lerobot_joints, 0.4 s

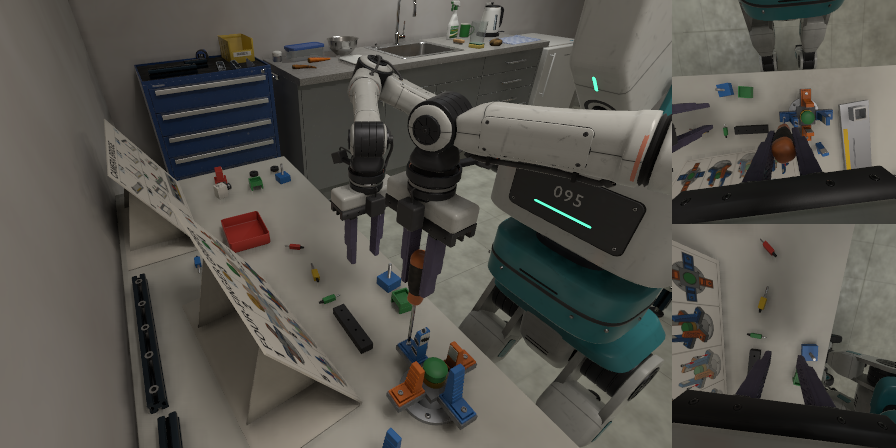R joints 129 58 -120 123 -72 83 151, 371 -253 122, 1 -1 -100, -100 4 -1, 46. L joints 129 1 -106 81 -50 84 76, 402 -51 219, 0 0 -100, -6 100 0, 30. Torso joints 281. Base. Camera 726 263 636, -40 -71 -57, -86 50 -2
{"right_j1.pos": 129.1, "right_j2.pos": 57.6, "right_j3.pos": -120.3, "right_j4.pos": 122.7, "right_j5.pos": -71.8, "right_j6.pos": 83.3, "right_j7.pos": 150.6, "right_grip.pos": 36, "left_j1.pos": 128.6, "left_j2.pos": 1.3, "left_j3.pos": -105.8, "left_j4.pos": 81.2, "left_j5.pos": -49.5, "left_j6.pos": 84.3, "left_j7.pos": 75.8, "left_grip.pos": 24, "t1.pos": 281.3, "forward.pos": 0.0, "left.pos": 0.0, "turn_left.pos": 0.0}

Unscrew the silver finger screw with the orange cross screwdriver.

{"right_j1.pos": 129.0, "right_j2.pos": 57.6, "right_j3.pos": -120.3, "right_j4.pos": 122.7, "right_j5.pos": -71.9, "right_j6.pos": 83.2, "right_j7.pos": 150.7, "right_grip.pos": 36, "left_j1.pos": 122.1, "left_j2.pos": 2.8, "left_j3.pos": -97.6, "left_j4.pos": 81.4, "left_j5.pos": -57.6, "left_j6.pos": 89.6, "left_j7.pos": 25.8, "left_grip.pos": 0, "t1.pos": 281.9, "forward.pos": 0.0, "left.pos": 0.0, "turn_left.pos": 0.0}
